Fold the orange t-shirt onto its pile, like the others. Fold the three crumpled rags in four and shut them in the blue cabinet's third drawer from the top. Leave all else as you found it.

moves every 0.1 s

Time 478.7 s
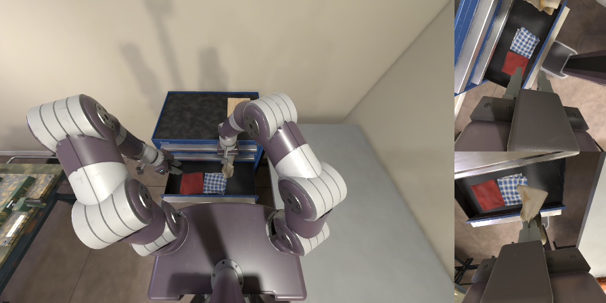C557 R502669346500600500600500501003e523558308 L445665329541591512527500404034e436550295 E500557

R501503499e500504500 L501502499e500503500
R501509499e500510500 L501509499e500510500
R501516499e500517500 L501516499e500517500
R501521499e500522501 L501522499e499522501
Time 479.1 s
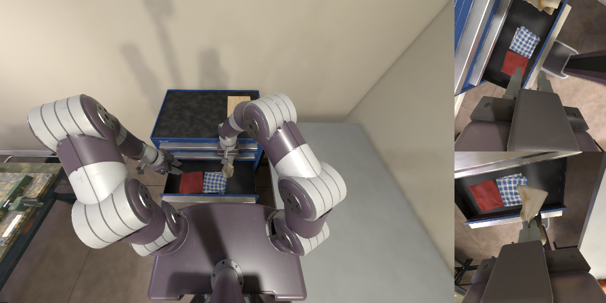C557 R502670346500600500600500501003e523558308 L445665329540591512527500404034e436549295 E500557

R501527499e499525502 L501527499e498526503
R500525499e499525502 L501525499e499525502
R500523499e499523500 L501523499e500524500
R501520499e500522499 L501520498e500522499
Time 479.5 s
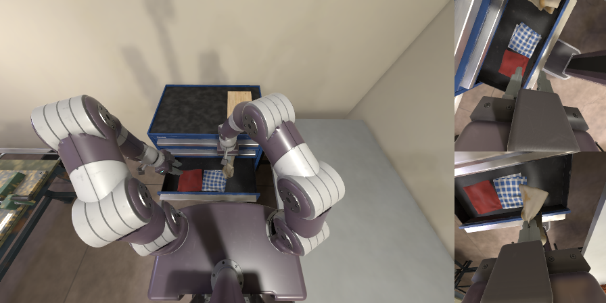C557 R501671346500600500600500501003e522558309 L445667329541591511527500404034e435550296 E500557

R501521499e500522500 L501520498e500522499
R501521499e500522500 L500521499e500522500
R501521499e500522500 L500521500e500522500
R501522499e500523500 L501521499e500522500
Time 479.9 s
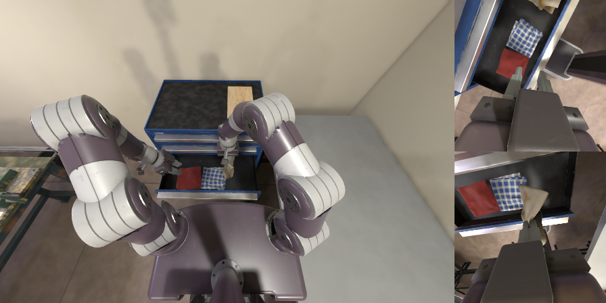C557 R502671346500600500600500501003e522558309 L445667329541591512527500404034e435550296 E500557

R501519499e500521499 L501519499e501521499
R501514499e502518497 L501515499e502518497
R501507499e501511497 L501508499e502511497
hold
